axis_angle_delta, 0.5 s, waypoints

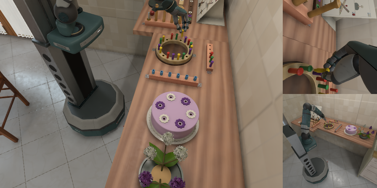R 614 276 969, 43 -24 -87, 49 87 0, 7, tips 15 35 124, 21 57 125, 4 57 125. Base. Camera 804 -607 1537, -27 53 -80, 89 45 0

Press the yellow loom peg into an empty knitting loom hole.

position: 0.1 0.1 -1.4; rotation: 0.03 0.86 -0.51 4.3; gripper: 0.0; thumb: 0.0 0.8 -0.2; index: 0.0 -0.5 -0.2; middle: 0.0 -0.3 -0.1
base: 0.0 0.0 0.0
